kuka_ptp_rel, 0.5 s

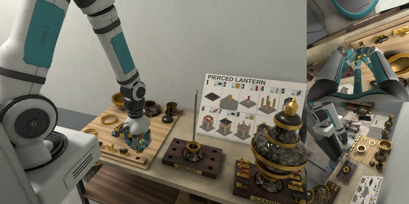R joints 20 23 140 -1 17 -33, 373 -114 90, 0 0 -100, 97 24 0, 10, tips 0 -13 145, 13 -6 146, 7 12 146, -7 10 145, -12 -4 145. Torso joints 760. Base. Camera -187 -435 641, 80 36 -48, 38 -92 -5

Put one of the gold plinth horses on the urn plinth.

PTP_REL {A1 0.73, A2 0.37, A3 -3.78, A4 -1.39, A5 3.54, A6 32.28}
GRIP(7.1)
